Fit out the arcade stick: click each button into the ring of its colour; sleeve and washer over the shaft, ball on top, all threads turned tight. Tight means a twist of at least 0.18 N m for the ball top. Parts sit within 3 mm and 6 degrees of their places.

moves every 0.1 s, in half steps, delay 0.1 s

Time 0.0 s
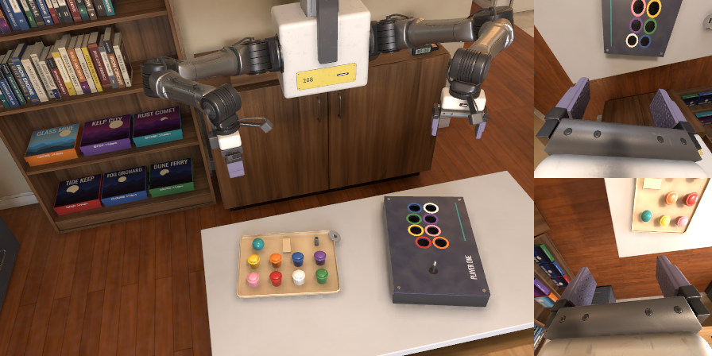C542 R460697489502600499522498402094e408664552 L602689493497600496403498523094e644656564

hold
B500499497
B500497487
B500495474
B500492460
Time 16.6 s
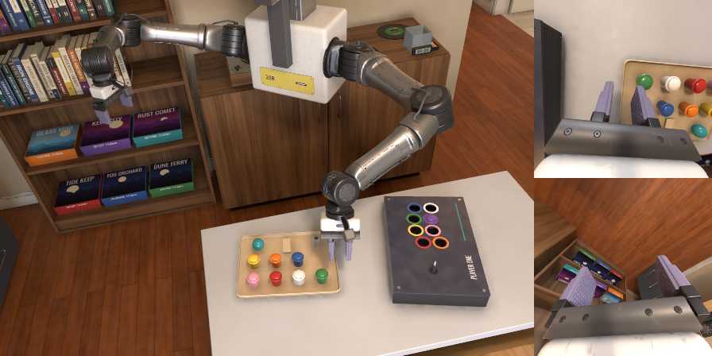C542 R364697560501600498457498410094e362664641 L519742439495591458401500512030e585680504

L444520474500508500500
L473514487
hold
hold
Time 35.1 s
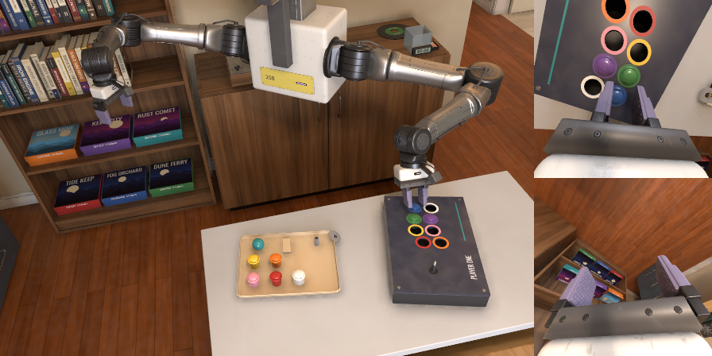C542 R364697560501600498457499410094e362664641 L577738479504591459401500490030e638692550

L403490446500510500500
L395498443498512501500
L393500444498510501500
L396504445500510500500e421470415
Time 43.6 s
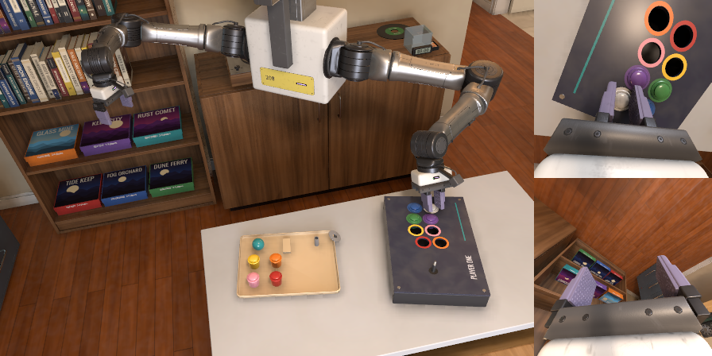C542 R364697560501600498457499410094e362665641 L593745481508590458402499480023e643698562

hold
hold
L502498499
hold
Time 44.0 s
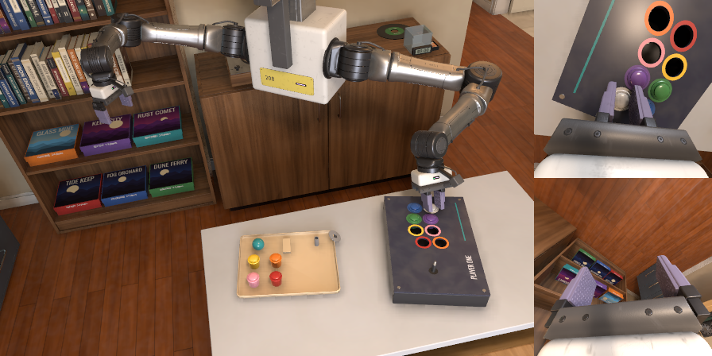C542 R364697560501600498457498410094e363665641 L593745481508590458402499480023e643698562

hold
hold
L502500499
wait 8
L502500499500500500510
L502500499500500500507
hold
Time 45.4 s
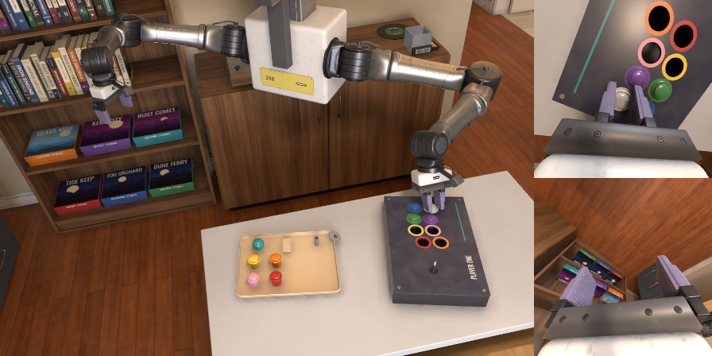C542 R364697560501600498457498410094e362665641 L593745481508590458402499480023e643698562

hold
hold
L498500501
L498492501
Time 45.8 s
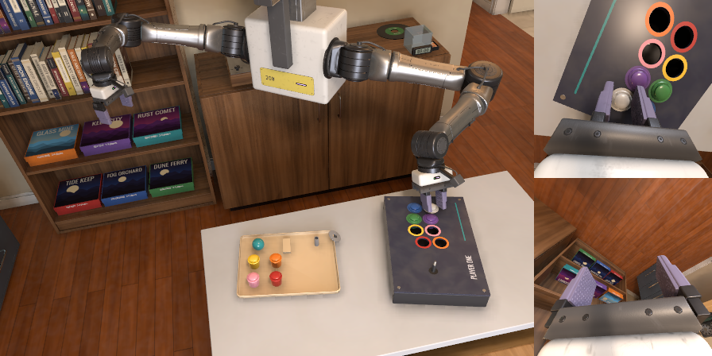C542 R364697560501600498457498410094e362665641 L593745481508590458402499480030e643698562

L497474499
L484464495500502500500
L455466487500506500500
L427476479500510500500
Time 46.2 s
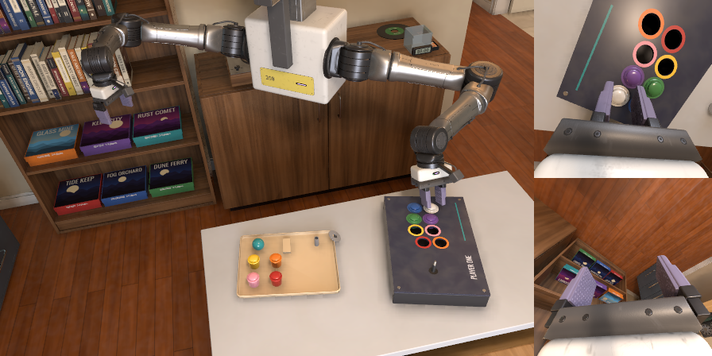C542 R364697560501600498457498410094e362665641 L588738479507590458402499483030e642696559

L405484472500512500500
L393492471500514500500
L391498470500514500500
L391502470500514500500
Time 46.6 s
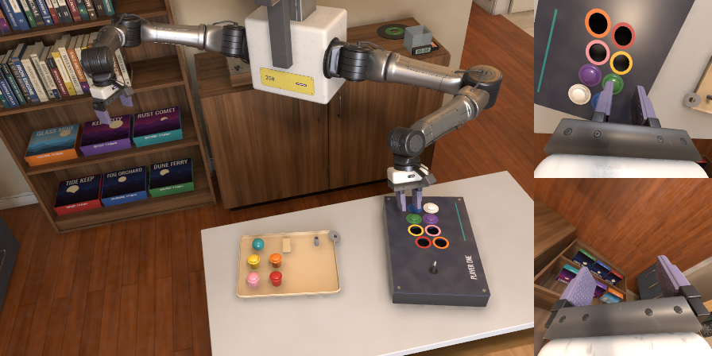C542 R364697560501600498457498410094e362665641 L569737474503590457400500491030e633690542

L391504470498514501500
L391504470498514501500e427470418
L391506470500514500500e422468421
L391506470500514500500
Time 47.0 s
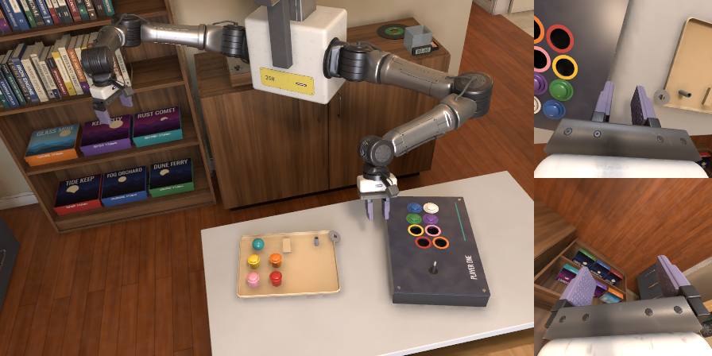C542 R364697560501600498457498410094e362665641 L547738468499590457400500501030e619684524

L389506471500514500500
L389506471498514501500
L391506470498514501500
L391506470498514501500e405488450
